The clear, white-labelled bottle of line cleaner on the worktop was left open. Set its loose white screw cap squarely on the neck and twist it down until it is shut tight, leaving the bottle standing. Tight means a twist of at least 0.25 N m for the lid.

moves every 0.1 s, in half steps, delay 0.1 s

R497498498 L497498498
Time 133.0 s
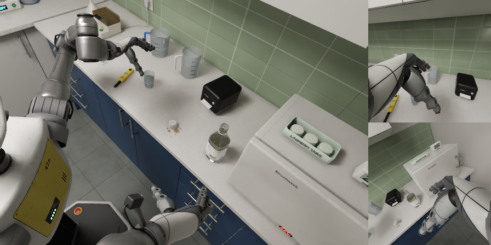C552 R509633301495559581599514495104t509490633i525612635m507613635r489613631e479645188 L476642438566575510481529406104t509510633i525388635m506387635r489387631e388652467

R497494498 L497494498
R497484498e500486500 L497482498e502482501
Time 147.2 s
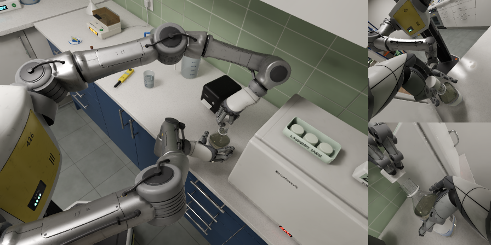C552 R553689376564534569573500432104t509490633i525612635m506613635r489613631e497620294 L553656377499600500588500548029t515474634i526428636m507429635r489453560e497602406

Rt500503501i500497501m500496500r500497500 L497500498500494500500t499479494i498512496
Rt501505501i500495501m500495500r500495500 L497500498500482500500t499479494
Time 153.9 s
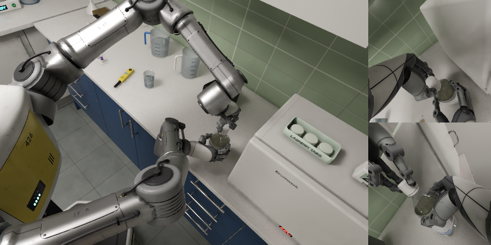C552 R553689376564534569573500432066t512509634i525591635m506591635r489590631e497620294 L554666378500600500421500439028t515474634i527429636m507430635r489453560e482575417

Rt499537493 L498504496498588499500t503464487e458520564
Rt499537493 L498504496498574499500t503464487
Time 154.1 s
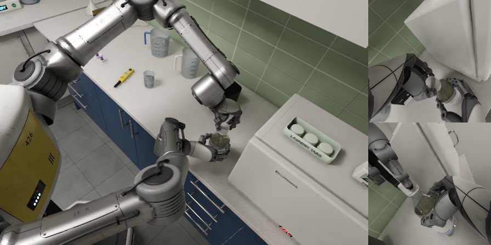C552 R553689376564534569573500432066t512509634i525591635m506591635r489590631e497620294 L554666378500600501405500469028t515474634i526429636m507431635r489453560e477576425

Rt499537493 L496504495500562500500t503464487
Rt499537493 L496504495499550502500t503464487
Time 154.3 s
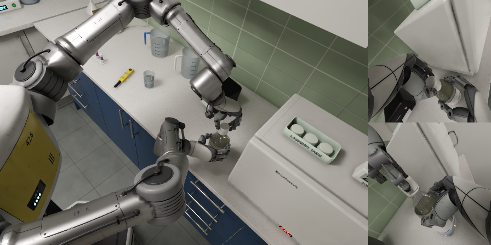C552 R553689376565534568573500431066t512509634i525591635m506591635r489589631e497620294 L554666378500600501400500492028t515474634i526429636m506431635r489453560e473577430

Rt499537493 L497504498497540500500t503464487
Rt499537493 L495504496497532500500t503464487i497522492m500513495
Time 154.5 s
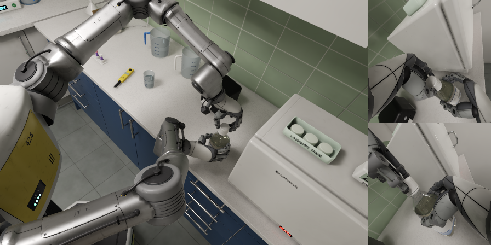C552 R553689376565534568572500431066t512509634i525591635m506591635r489589631e497620294 L554666378500600501400500507028t515474634i526428636m506432635r489453560e471579433

Rt498537493 L495504496498526499500t503464487m500512495
Rt498537493 L496502495500518500500t502464487
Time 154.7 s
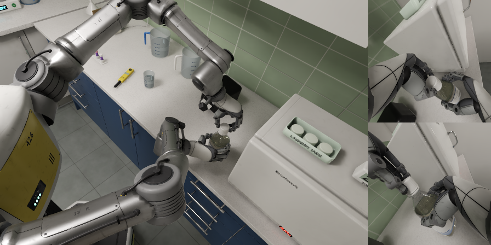C552 R553689376565534568572500431066t512509634i525591635m506591635r489589631e497620294 L554666378500600500401500516027t515474634i526428636m506432635r489453560e469581436

Rt498537493 L495502494t502464487m500510496
Rt498537493 Lt502464487m500509496
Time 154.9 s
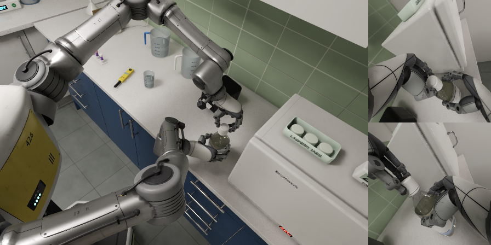C552 R552689376565534568572500431066t512509634i525591635m506591635r489589631e497620294 L554666378501600500402501521026t515474634i526428636m506434634r489453560e469582437

Rt498537493 Lt502464487
Rt498528496i499484499m501491499r500495500 Lt501472491i498517494m500507497
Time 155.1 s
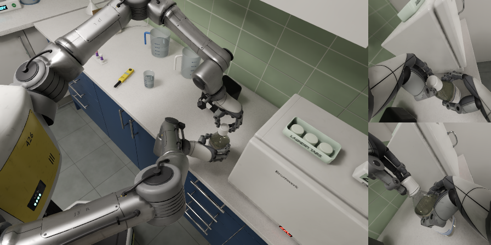C552 R552689376565534568572500431066t512509634i525591635m506591635r489589631e497620294 L554666378501600500402501521026t515473634i526428636m506434634r489453560e469582437

Rt499510500i500495500m500497500r500498500 L496502495499500502500t500490498i499506499m500502499
Rt500499500i500501500m499500500r500501500 L496500495500498500500t500501500i500500501m500499500
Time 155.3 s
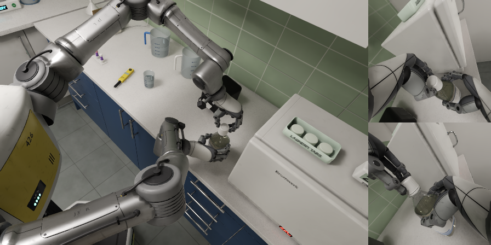C552 R552689376565534568572500431066t512509634i525592635m507592635r489590631e497620294 L554666378501600500402501521027t515474634i526428636m506434634r489453560e469583437

Rm499500500 L495498494500500497500i500499500
R497498500m501500500 L493496492501500496500m500499500
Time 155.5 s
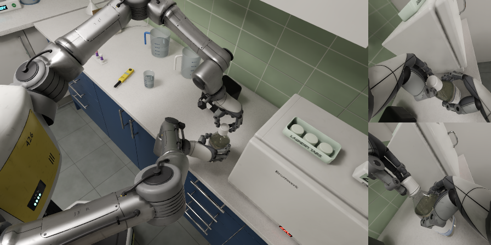C552 R552688376565534568573500431070t511507634i525594635m506593635r489591631e497620294 L554666378501600500402501519030t514475634i526427637m506433634r489453560e469582437

Rt500501500i500499500m501500500r501500500 L494490495500498493500t500500499i500500499m500499500
R494498498t500499500i500502500m501502500r501502500 L495484496499494492500t500502500i500498500m500497500
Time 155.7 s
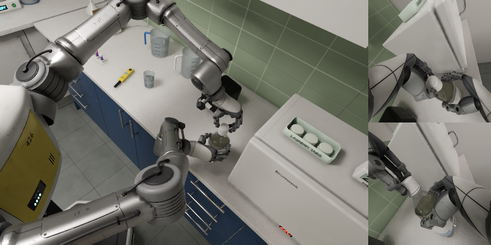C552 R552688376564534569573500432072t511506634i525594635m506594635r489592631e497620294 L554666378503600500402503519031t514476634i526426636m506431635r489453560e468582437

R489496489t499495500i500506500m500506500r500507500 L492470497500490487500t499504500i500494500m500491500r500501503e492480497
R480494477t499492500i499510500m500510500r500511500 L488458496501486483500t499507500i500492500m501485500r500503506e487472497
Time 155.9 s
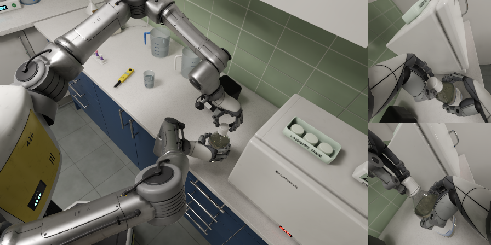C552 R552688376564534569573500432074t511505634i525596635m506596635r489594631e497620294 L554665378506600500402506517035t514478634i526425636m506429635r489453560e468581437

R465488458t499492500i499510500m500510500r499511500 L475452493499482479500t499508500i500491500m501484500r500503507e478472503
R448486442t499493500i500507501m500509500r500510500 L464452495497480478500t499508500i500491500m501489501r500502507
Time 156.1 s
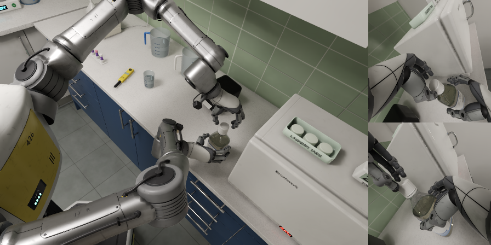C552 R550688374564534569573500432087t510499634i525603635m506603636r489601631e498619293 L553660378513599500401513511047t513482634i526419636m506419635r489456565e466578437

R437482434t499493500i500507500m500508500r500508500 L448452495497478478500t499508500i500490500m500491501
R436480433t499494499i500505499r500507500 L435456496497476480500t499509500i500490500m500492500r500500503
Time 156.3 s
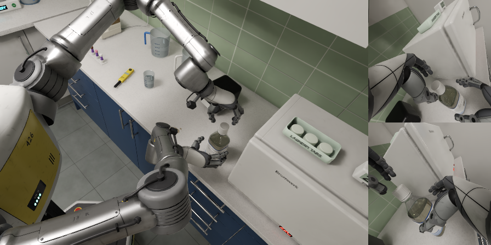C552 R544686367564534569573500432098t509494634i525609636m506608636r489608631e499616289 L549655377521598500402521504059t512487634i526413636m507411635r489457569e462575438

R442480438 L435464496496480482500t499506500i500493500
R452482448 L445470496497484485500m500497500
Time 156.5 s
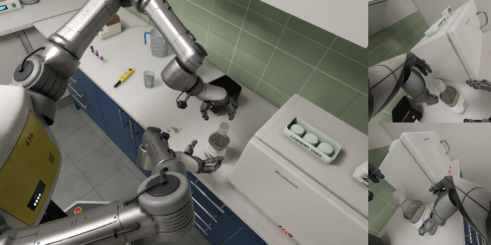C552 R537684360564534569574500432104t509490633i525611635m507612636r489612631e500612285 L543651377528596500404528495071t511493634i526406636m507406635r489457571e458574441

R465488463 L461480498499488492500
R480492477 L475488496501492496500
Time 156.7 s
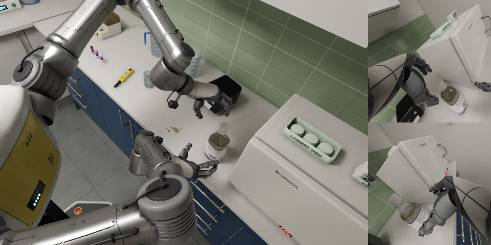C552 R533683356564534569574500432104t509490633i525611635m507612636r489613631e501610282 L538648377534594500406533490074t511495634i526405636m507404635r489457571e455574443

R490496487
L495498496
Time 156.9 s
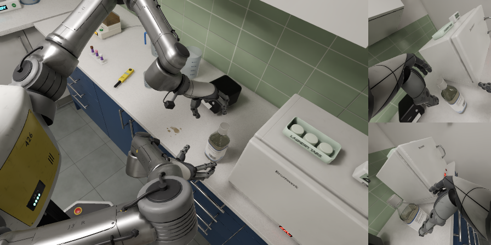C552 R531682354564534569573500432104t509490633i525611635m507612636r489613631e501609281 L536647377535594501407535488074t511495634i526404636m507404636r489457571e454573443

hold
hold
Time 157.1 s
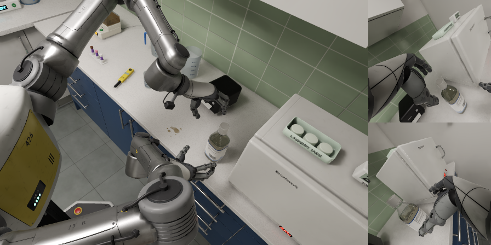C552 R531682354564534569573500432104t509490633i525611635m507612636r489613631e501609281 L536647377535594501407535488074t511495634i526404636m507404636r489457571e455573443

hold
hold
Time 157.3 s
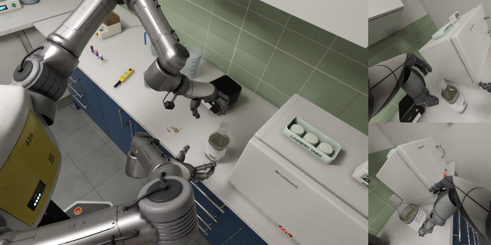C552 R531682354564534569573500432104t509490633i525611635m507612636r489613631e501609281 L536647377535594501407534488074t511495634i526404636m507404636r489457571e455573443

hold
hold
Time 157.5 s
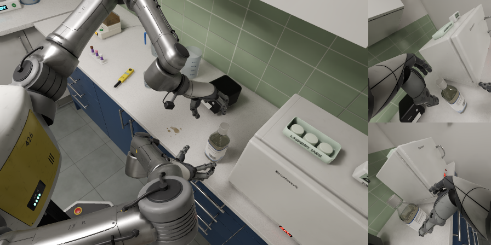C552 R531682354564534569573500432104t509490633i525611635m507612636r489613631e501609281 L536647377534594501407534488074t511495634i526404636m507404636r489457571e455573443

hold
hold
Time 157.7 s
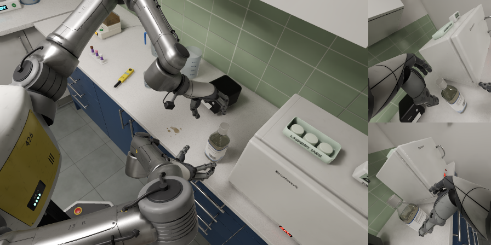C552 R531682354564534569573500432104t509490633i525611635m507612636r489613631e501609281 L536647377534594501407534488074t511495634i526404636m507404636r489457571e455573443

done
